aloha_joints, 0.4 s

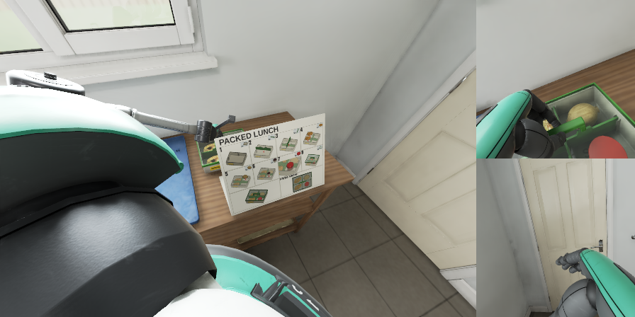R joints -12 124 37 137 52 -59 143, 470 -163 1376, 67 44 -60, 69 -66 30, 96, tips 15 -12 123, 21 106 124, 4 106 125, -13 107 122, -28 104 102. L joints 55 87 -89 111 -162 50 -52, 439 460 956, 35 -14 -93, -52 -85 -7, 0, tips 17 -39 123, 16 -60 125, 7 -45 63, -10 -43 56, -22 -41 51. Torso joints 399. Base. Head 40 48. Camera 63 49 1456, 50 43 -75, 64 -77 -1
[0.965, 1.524, -1.555, 1.937, -2.822, 0.869, -0.907, 0.00, 0.017, -0.039, 0.123, 0.016, -0.060, 0.125, 0.007, -0.045, 0.063, -0.010, -0.043, 0.056, -0.022, -0.041, 0.051, -0.202, 2.166, 0.648, 2.393, 0.911, -1.037, 2.502, 1.00, 0.015, -0.012, 0.123, 0.021, 0.106, 0.124, 0.004, 0.106, 0.125, -0.013, 0.107, 0.122, -0.028, 0.104, 0.102, 0.399, 0.000, 0.000, 0.000, 0.699, 0.838]

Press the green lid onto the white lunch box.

[0.947, 1.484, -1.567, 1.887, -2.840, 0.852, -0.886, 0.00, 0.021, -0.075, 0.103, 0.024, -0.024, 0.105, 0.007, -0.045, 0.062, -0.010, -0.043, 0.056, -0.021, -0.041, 0.051, -0.203, 2.166, 0.648, 2.394, 0.910, -1.037, 2.503, 1.00, 0.015, -0.012, 0.123, 0.021, 0.106, 0.124, 0.004, 0.106, 0.125, -0.013, 0.107, 0.122, -0.028, 0.104, 0.102, 0.398, 0.000, 0.000, 0.000, 0.699, 0.838]
